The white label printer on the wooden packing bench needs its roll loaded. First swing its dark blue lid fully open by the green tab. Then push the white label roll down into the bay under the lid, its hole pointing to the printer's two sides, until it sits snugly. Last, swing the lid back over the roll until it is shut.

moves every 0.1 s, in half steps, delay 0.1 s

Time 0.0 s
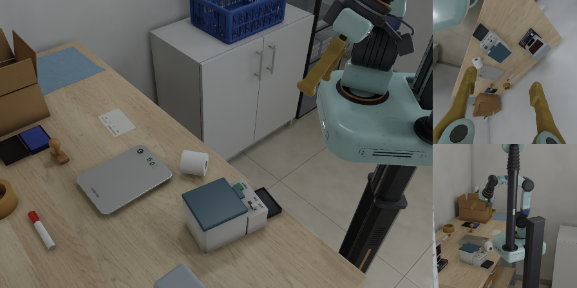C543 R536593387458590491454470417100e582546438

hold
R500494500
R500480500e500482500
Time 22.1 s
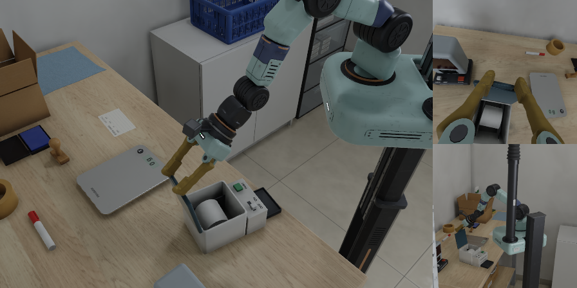C543 R476645377435568464452500588039e537560410

R565502534
R568514536
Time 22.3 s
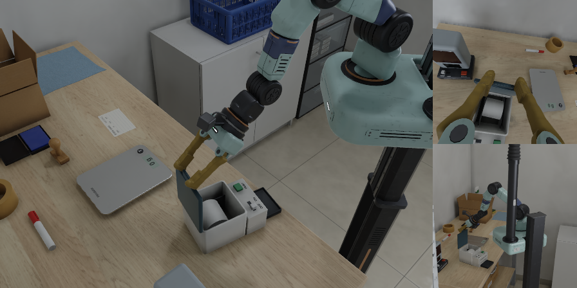C543 R483644381435567464452500588040e539558411

R568524536
R565536534
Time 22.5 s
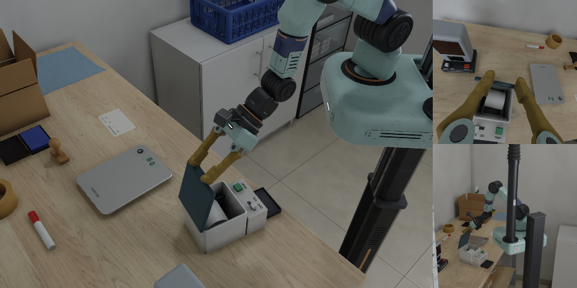C543 R491647385435567464452500588040e539557411

R560546531
R553554529499500502500
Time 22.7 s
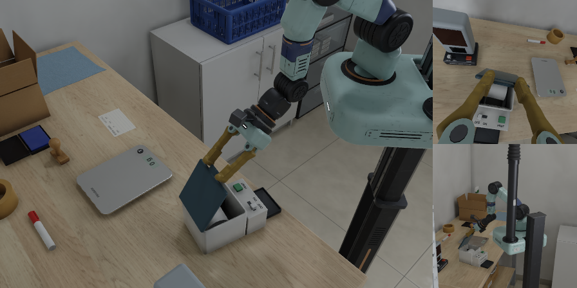C543 R497651389435568464452500588040e537560411

R546558525497500505500
R536562519497500505500
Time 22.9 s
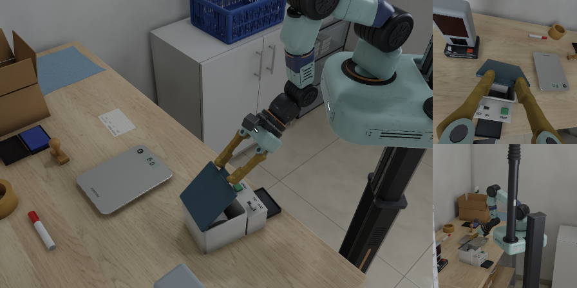C543 R503657392434566464452500588040e533568409

R528560513499500502500
R519554509499500502500
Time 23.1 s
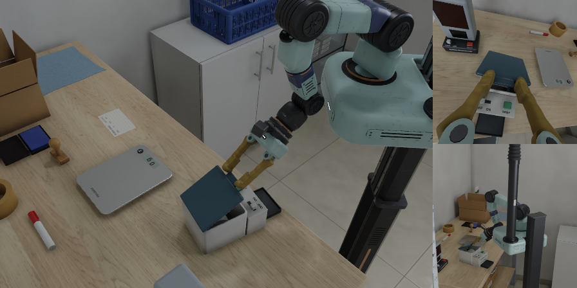C543 R506663394432564463452500588040e531578408

R512546505
R507530502500500500500
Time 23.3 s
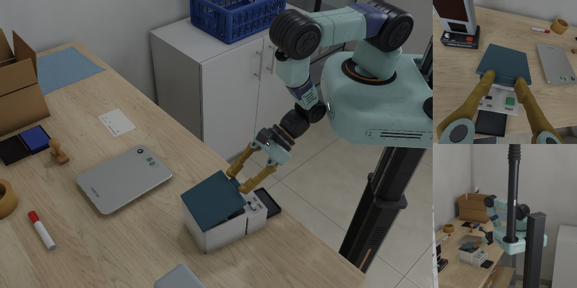C543 R508669395432563462452500588039e530585408

R502514499
hold
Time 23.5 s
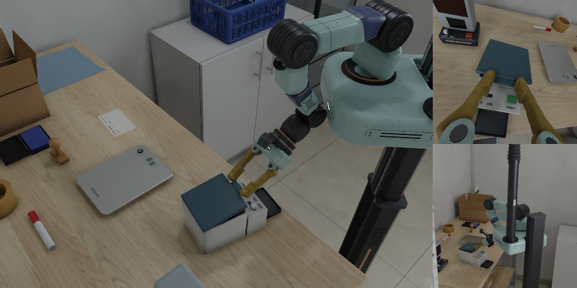C543 R508670395432563462452500588039e530587408

R499500498500500500500
R499500498
hold
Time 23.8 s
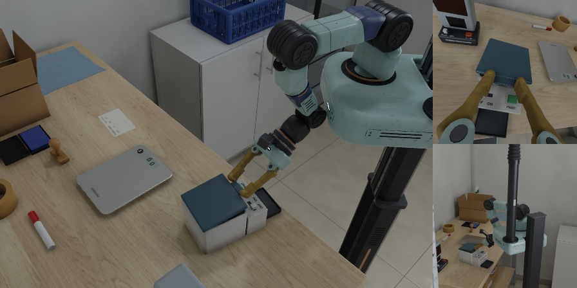C543 R508670395432563462452500588039e530587408

R499502498
R499508498503500495500
R499516498506500492500
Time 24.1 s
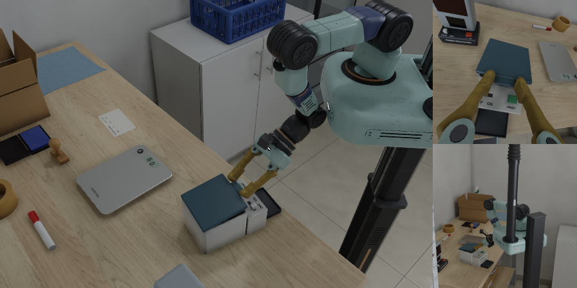C543 R508671395432563462452500588039e530586408

R499518498506500492500
R499518498504500493500
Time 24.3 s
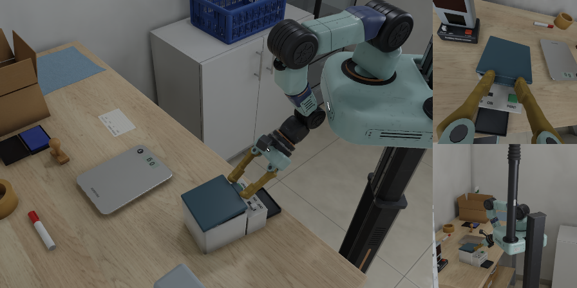C543 R508672395434566464452500588039e530586408

R499516496
R499514496
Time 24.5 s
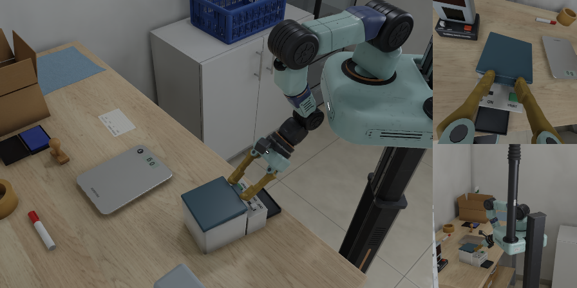C543 R508674395435568464452500588039e530587408

R499514496
R499516496
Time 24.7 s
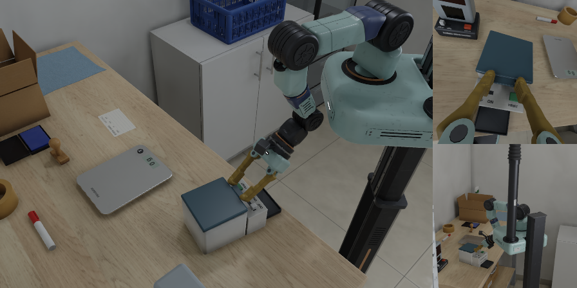C543 R508675395435567464452500588039e530588408

hold
hold
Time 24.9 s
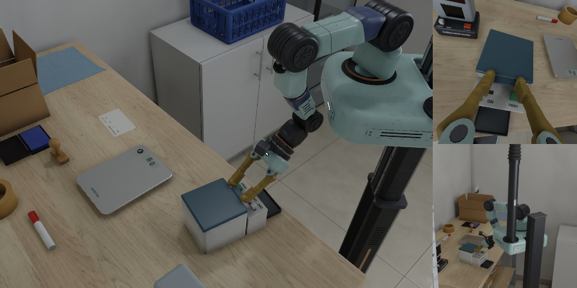C543 R508675395435567464452500588039e530588408

R497502497500500500500
hold
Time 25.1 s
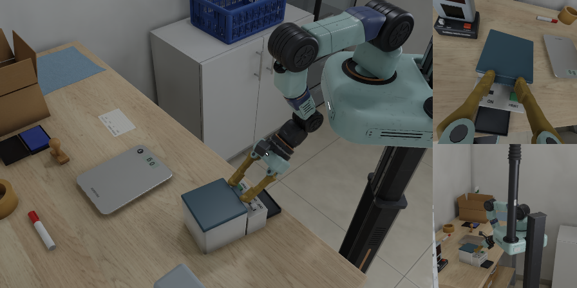C543 R508675395435567464452500588039e530588408

hold
hold
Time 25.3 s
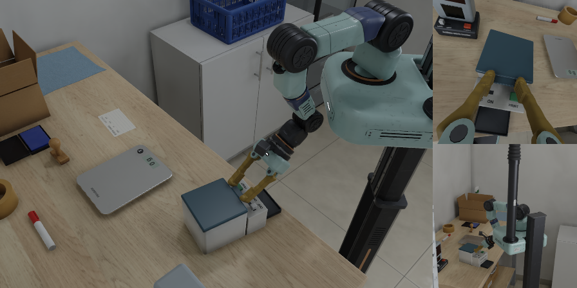C543 R508675395435567464452500588039e530588408

R499500498
hold
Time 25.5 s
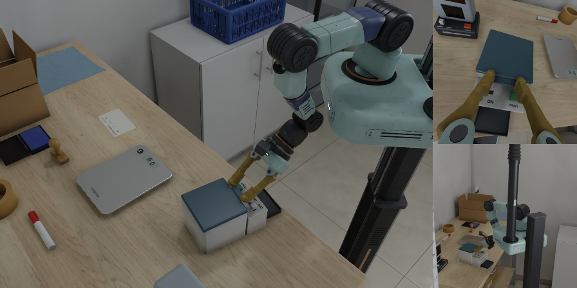C543 R508675395435567464452500588039e530588408

hold
hold
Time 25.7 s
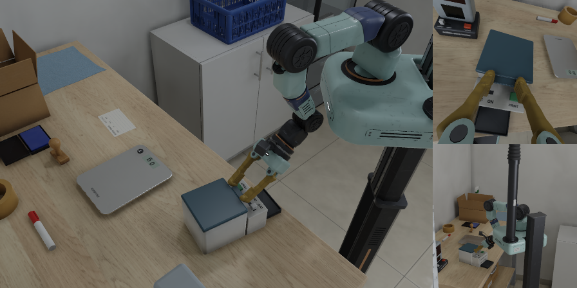C543 R508675395435567464452500588039e530588408

R500500500
hold
